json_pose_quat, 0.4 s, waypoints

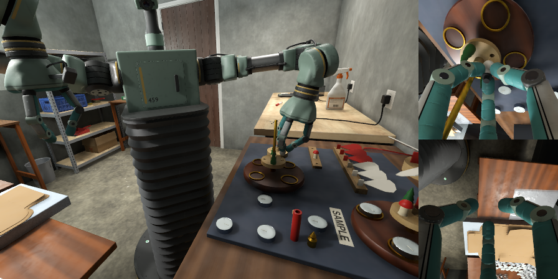R 350 -268 243, 0 0 -100, 41 -91 0, 31, tips 0 -23 146, 20 12 147, -20 12 146. L 408 303 121, -15 -20 -97, 57 78 -25, 9, tips 0 11 146, 11 -7 146, -11 -6 146. Base. Camera 832 -74 352, -89 29 -35, 33 94 -6
{"right": {"position": [0.350, -0.268, 0.243], "rotation": [0.001, 0.978, 0.210, 0.001], "gripper": 0.031, "thumb": [0.000, -0.023, 0.146], "index": [0.020, 0.012, 0.147], "middle": [-0.020, 0.012, 0.146]}, "left": {"position": [0.408, 0.303, 0.121], "rotation": [0.038, -0.307, -0.943, 0.121], "gripper": 0.009, "thumb": [0.000, 0.011, 0.146], "index": [0.011, -0.007, 0.146], "middle": [-0.011, -0.006, 0.146]}, "base": [0.000, 0.000, 0.000]}

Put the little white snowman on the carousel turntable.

{"right": {"gripper": 0.030, "index": [0.020, 0.012, 0.146], "middle": [-0.021, 0.013, 0.147]}, "left": {"position": [0.408, 0.304, 0.115], "gripper": 0.000, "thumb": [0.000, 0.007, 0.144], "index": [0.005, -0.003, 0.142], "middle": [-0.005, -0.003, 0.142]}}
